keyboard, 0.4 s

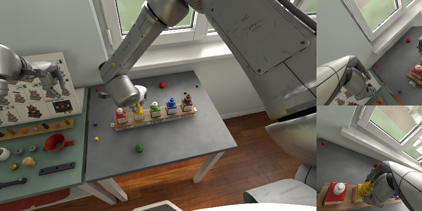R -92 546 434, 0 100 0, 26 0 97, 27, tips 15 26 134, 26 70 135, 7 69 135, -11 44 64. L -356 407 398, 0 100 0, 2 0 -100, 13, tips 15 -30 134, 16 -71 135, 7 -47 80, -11 -44 71. Base. Head -13 51. Camera 657, 0 78 63, 100 0 0

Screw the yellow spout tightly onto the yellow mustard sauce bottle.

R> d1 f2 s1 e46 x15 thumb 0 4 -2 index -1 -2 -1 middle 0 -2 -1 ring 0 1 -3
